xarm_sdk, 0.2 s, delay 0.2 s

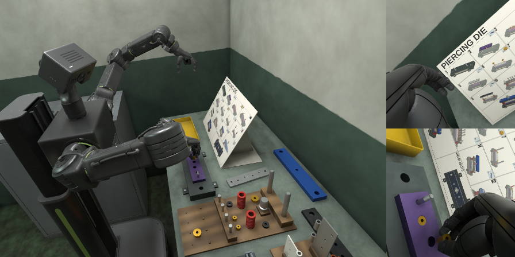R 442 -13 68, 12 -21 -97, 87 50 0, 5, tips 12 30 104, 20 47 106, 4 48 105, -8 36 47, -18 35 42. L 500 330 334, 0 0 -100, -100 0 0, 65, tips 13 0 104, 20 -78 105, 5 -78 105, -8 -34 56, -18 -33 50. Base. Camera 357 -743 680, 11 83 -54, 98 -19 -9
right.set_servo_cartesian([442.5, -13.4, 68.2, -179.9, 14.0, 119.9])
right.set_gripper_position(51)
right.move_thumb(12.1, 30.1, 104.5)
right.move_index(19.6, 46.8, 105.7)
right.move_middle(4.5, 48.3, 104.9)
right.move_ring(-8.2, 36.2, 46.9)
right.move_little(-18.2, 34.6, 42.5)
left.set_servo_cartesian([499.9, 330.0, 333.7, 179.9, -0.1, -90.1])
left.set_gripper_position(686)
left.move_thumb(12.6, -0.5, 104.4)
left.move_index(20.5, -78.2, 105.2)
left.move_middle(5.0, -78.0, 105.0)
left.move_ring(-8.5, -33.7, 55.5)
left.move_little(-17.9, -32.9, 50.0)
base.move(0.0, 0.0, 0.0)

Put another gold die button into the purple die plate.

right.set_servo_cartesian([440.9, -11.1, 61.9, -180.0, 13.8, 120.0])
right.set_gripper_position(0)
right.move_thumb(13.5, 43.1, 100.2)
right.move_index(17.9, 38.6, 102.7)
right.move_middle(4.5, 42.0, 102.0)
right.move_ring(-8.3, 36.4, 46.6)
right.move_little(-17.9, 34.6, 42.5)
left.set_servo_cartesian([500.1, 328.6, 334.2, 179.8, -0.1, -90.1])
left.set_gripper_position(687)
left.move_thumb(12.7, 0.1, 104.4)
left.move_index(20.4, -78.9, 105.1)
left.move_middle(5.1, -77.9, 105.1)
left.move_ring(-8.6, -33.6, 54.9)
left.move_little(-17.4, -33.0, 49.3)
base.move(0.2, 0.0, 0.0)
